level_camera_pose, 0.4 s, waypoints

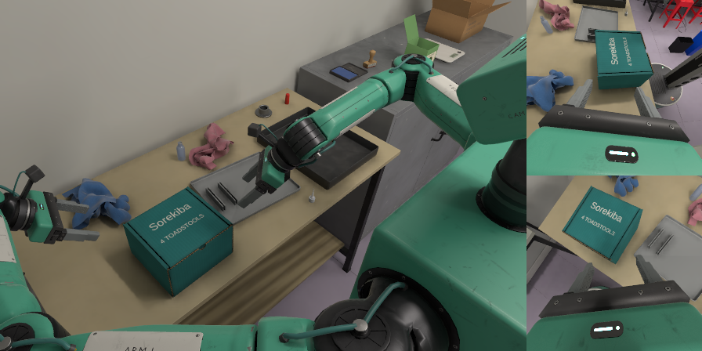R -12 670 679, -59 80 4, 8 1 100, 80. L -363 682 573, 65 63 41, 53 1 -85, 80. Base. Camera 906, 3 68 74, 100 -4 0
R497668420441580504508501600080 L409671393565563541553501415080 B500500500

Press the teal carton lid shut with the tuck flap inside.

R497667420441580504508501600080 L409670393565563541553501415080
